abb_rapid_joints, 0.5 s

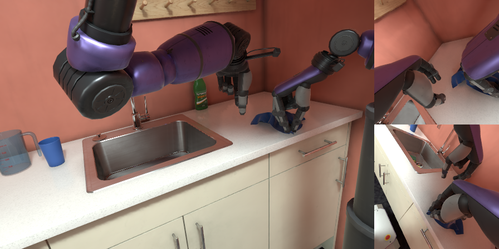R joints -20 14 -25 127 2 -65 2, 419 -146 937, 0 0 -100, 88 47 0, 0, tips 27 69 219, 42 87 220, 11 89 220, -17 71 105, -37 70 95. L joints 33 24 -72 112 8 -64 45, 587 -44 1014, 11 -8 -99, -81 57 -14, 60, tips 26 -38 217, 42 -125 220, 11 -125 219, -17 -70 116, -38 -69 104. Torso joints 805. Camera -194 548 1306, 87 -36 -35, -42 -90 -12
T_ROB_R: MoveAbsJ [-20.3,14.2,-25.4,127.2,2.0,-65.3,1.5], vmax, fine, tool0;
T_ROB_R: g_MoveTo 0.0;
T_ROB_R: Set_thumb [26.6,69.4,218.6];
T_ROB_R: Set_index [42.3,87.4,219.8];
T_ROB_R: Set_middle [11.4,88.8,219.9];
T_ROB_R: Set_ring [-17.0,70.9,105.4];
T_ROB_R: Set_little [-37.0,70.4,95.1];
T_ROB_L: MoveAbsJ [33.0,24.1,-71.6,112.0,8.0,-64.0,45.2], vmax, fine, tool0;
T_ROB_L: g_MoveTo 60.2;
T_ROB_L: Set_thumb [26.4,-38.4,217.2];
T_ROB_L: Set_index [41.7,-124.8,219.6];
T_ROB_L: Set_middle [11.1,-124.7,219.1];
T_ROB_L: Set_ring [-16.9,-70.3,115.8];
T_ROB_L: Set_little [-37.7,-68.7,103.8];
Set_torso [805.4];

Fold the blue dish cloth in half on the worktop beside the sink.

T_ROB_R: MoveAbsJ [-27.7,14.3,-24.1,128.3,-2.7,-50.9,3.5], vmax, fine, tool0;
T_ROB_R: Set_thumb [28.4,95.6,209.5];
T_ROB_R: Set_index [38.8,76.7,215.8];
T_ROB_R: Set_middle [10.0,77.2,214.0];
T_ROB_R: Set_ring [-17.9,72.7,99.0];
T_ROB_R: Set_little [-37.4,72.2,89.4];
T_ROB_L: MoveAbsJ [30.1,16.8,-71.3,107.9,0.0,-71.4,51.5], vmax, fine, tool0;
T_ROB_L: g_MoveTo 41.6;
T_ROB_L: Set_thumb [26.4,-47.9,217.7];
T_ROB_L: Set_index [41.7,-114.3,219.6];
T_ROB_L: Set_middle [11.0,-113.9,219.2];
T_ROB_L: Set_ring [-17.0,-70.4,116.0];
T_ROB_L: Set_little [-37.4,-68.7,103.8];
